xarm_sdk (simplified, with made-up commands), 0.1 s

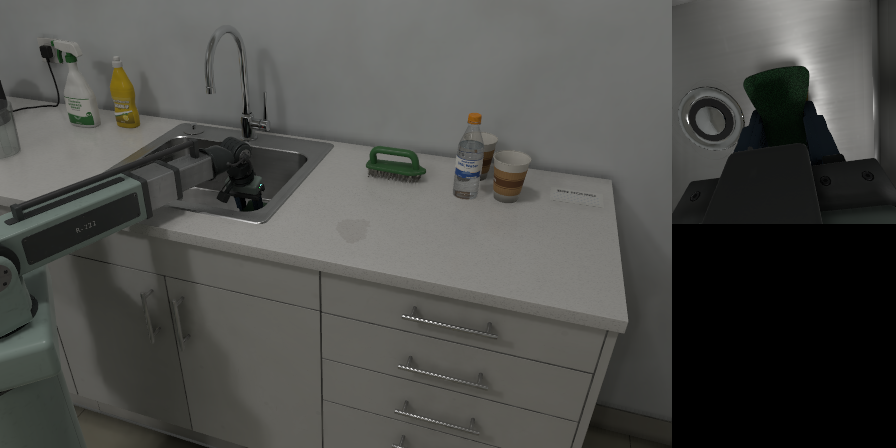R 687 330 784, 20 20 -96, 71 -71 0, 41. Camera 266 -1102 1617, 37 77 -51, 90 -43 0
arm.set_servo_cartesian([686.9, 330.1, 783.8, 179.9, -16.2, 44.9])
arm.set_gripper_position(371)

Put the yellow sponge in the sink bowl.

arm.set_servo_cartesian([686.9, 330.1, 767.8, 179.9, -16.2, 45.0])
arm.set_gripper_position(348)
